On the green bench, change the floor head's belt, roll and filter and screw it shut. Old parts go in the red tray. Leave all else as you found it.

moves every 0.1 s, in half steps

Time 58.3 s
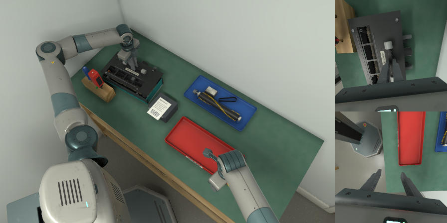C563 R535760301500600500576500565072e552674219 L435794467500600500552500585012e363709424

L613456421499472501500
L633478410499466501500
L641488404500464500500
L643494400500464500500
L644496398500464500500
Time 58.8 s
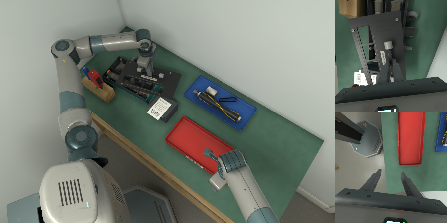C563 R535760301500600500576500565072e552674220 L461789450499600500532500595012e379714430

L643496397499464499500
L643496397499462499500e636528521
L643494397499462499500e640526514
L641494396500462500500
L638494393500464500500
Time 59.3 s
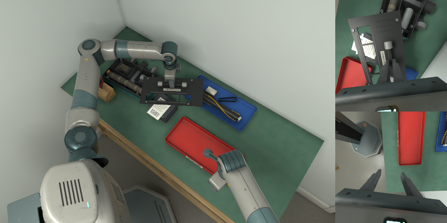C563 R535760301500600500576500565072e552674220 L490789430499600500506500600012e405720434

L636496390500464500500
L633496387500464500500
L630496384501462499500
L629496380501462499500
L627496378500462497500e650514454
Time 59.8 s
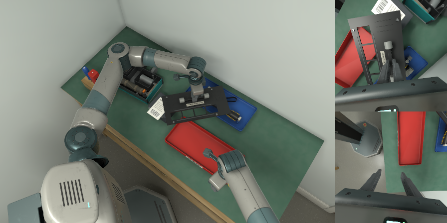C563 R535760301500600500576500565072e552674220 L517789408499600500480500598012e435725430

L626496377499462499500
L622496376499462499500
L619496373500464500500
L618496368500464500500
L616496367501464499500
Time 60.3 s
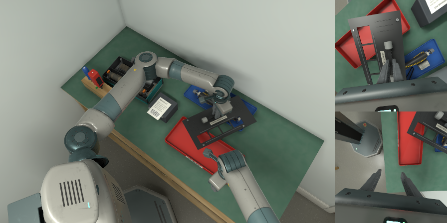C563 R535760301500600500576500565072e552674220 L542789384499600500455500589012e465727417

L613496364501464499500e633500398
L611496364500464497500
L609496363500464497500
L609498366500462497500
L609506366501462499500
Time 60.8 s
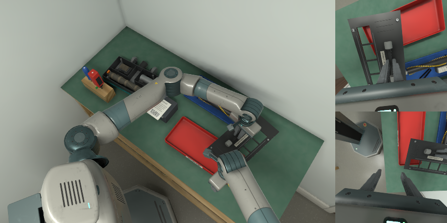C563 R535760301500600500576500565072e552674220 L565789357499600500433499575012e490727396

L606524368501464499500
L599548375500466497500e588518347
L583584394500472497500e565534358
L566612419500478497500e550544370
L540624450
